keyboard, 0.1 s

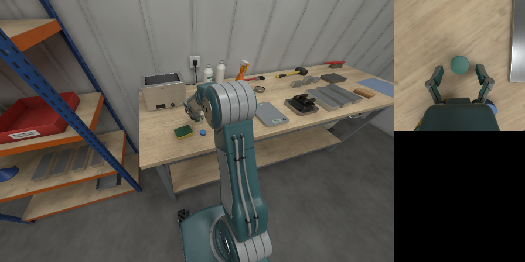R 0 555 618, 10 87 48, 98 0 -21, 60. Base. Head -13 48. Camera 582, 0 74 67, 100 0 0

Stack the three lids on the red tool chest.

> f3 w2
